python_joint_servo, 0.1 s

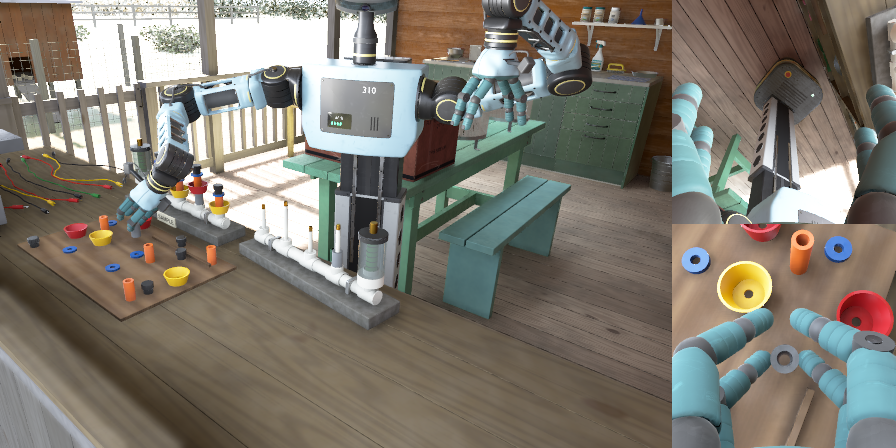R joints 61 71 -78 105 -137 101 34, 438 -485 945, 1 -65 -76, -100 -3 0, 11, tips 18 -15 131, 19 12 130, -19 18 131, -19 -18 131. L joints 160 72 -123 110 -59 115 -11, 349 339 1254, 0 0 -100, 64 -77 0, 112, tips 19 66 131, 19 -66 131, -19 -66 131, -19 66 131. Torso joints 750. Base. Camera 1413 355 1465, -88 -27 -40, -31 95 3
right.servo_j([1.066, 1.236, -1.369, 1.832, -2.393, 1.755, 0.590])
right.gripper.move(0.011)
right.move_thumb(0.018, -0.015, 0.131)
right.move_index(0.019, 0.012, 0.130)
right.move_middle(-0.019, 0.018, 0.131)
right.move_ring(-0.019, -0.018, 0.131)
left.servo_j([2.794, 1.257, -2.155, 1.922, -1.034, 2.006, -0.195])
left.gripper.move(0.112)
left.move_thumb(0.019, 0.066, 0.131)
left.move_index(0.019, -0.066, 0.131)
left.move_middle(-0.019, -0.066, 0.131)
left.move_ring(-0.019, 0.066, 0.131)
torso.move(0.750)
base.move(0.000, 0.000, 0.000)

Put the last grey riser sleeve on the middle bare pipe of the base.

right.servo_j([1.086, 1.248, -1.352, 1.852, -2.378, 1.785, 0.573])
right.gripper.move(0.017)
right.move_thumb(0.018, -0.017, 0.132)
right.move_index(0.019, 0.017, 0.131)
right.move_middle(-0.019, 0.017, 0.131)
right.move_ring(-0.019, -0.017, 0.132)
